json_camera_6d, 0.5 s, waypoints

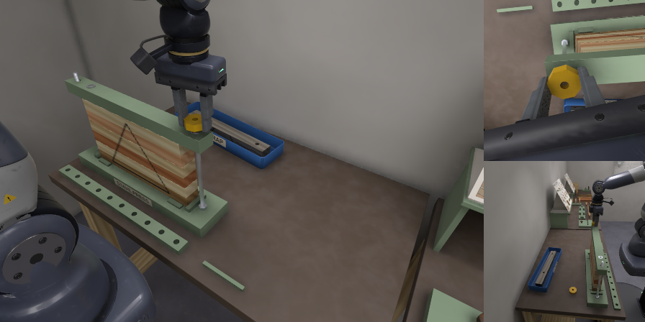R -86 -73 561, -2 78 63, -92 -25 29, 38. Base. Camera 1363, 2 -78 -62
{"arm": {"position": [-0.086, -0.073, 0.561], "rotation": [-0.388, 0.572, -0.723, -0.922, -0.254, 0.293], "gripper": 0.038}, "base": [0.000, 0.000, 0.000]}

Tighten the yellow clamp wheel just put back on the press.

{"arm": {"position": [-0.086, -0.073, 0.561], "rotation": [-0.392, 0.571, -0.721, -0.920, -0.256, 0.297], "gripper": 0.048}, "base": [0.000, 0.000, 0.000]}
